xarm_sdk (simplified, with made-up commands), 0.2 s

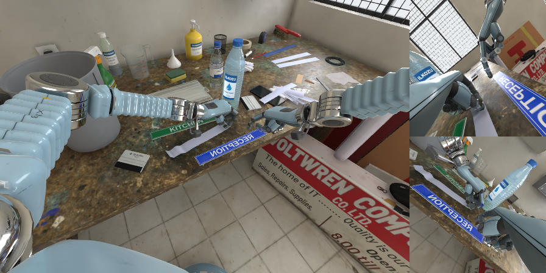R 568 -62 964, -11 -12 -99, 68 72 -16, 0, tips 35 119 86, 32 166 127, 6 62 69, -9 58 63, -21 58 57. L 620 85 929, 16 -17 -97, -70 68 -23, 0, tips 17 -77 126, 18 -95 127, 7 -70 76, -9 -62 65, -20 -61 57. Head 17 49. Camera 101 24 1435, 63 20 -75, 30 -96 0
right.set_servo_cartesian([568.1, -61.9, 963.8, -170.9, 0.2, 136.8])
right.set_gripper_position(0)
right.move_thumb(34.5, 119.3, 85.7)
right.move_index(31.7, 166.3, 126.9)
right.move_middle(6.1, 62.4, 68.9)
right.move_ring(-9.2, 58.2, 62.6)
right.move_little(-21.0, 57.8, 56.6)
left.set_servo_cartesian([620.0, 85.1, 929.3, -166.6, -0.4, -134.5])
left.set_gripper_position(0)
left.move_thumb(17.0, -77.1, 125.9)
left.move_index(18.0, -95.2, 126.8)
left.move_middle(6.9, -69.9, 75.9)
left.move_ring(-8.9, -62.1, 65.4)
left.move_little(-20.3, -60.8, 56.8)
head.move(17.3, 48.6)

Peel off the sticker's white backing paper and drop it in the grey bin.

right.set_servo_cartesian([568.5, -62.2, 963.6, -170.9, 0.2, 136.8])
right.move_thumb(34.7, 119.1, 85.7)
right.move_index(31.5, 166.8, 127.4)
right.move_middle(5.9, 61.8, 69.3)
right.move_ring(-9.5, 58.1, 62.5)
right.move_little(-20.8, 58.0, 57.1)
left.set_servo_cartesian([620.9, 84.1, 926.6, -172.2, -0.3, -134.5])
left.move_thumb(16.3, -75.9, 126.5)
left.move_index(16.2, -102.5, 126.9)
left.move_middle(6.9, -70.3, 79.2)
left.move_ring(-9.9, -64.0, 70.4)
left.move_little(-20.3, -60.8, 60.1)
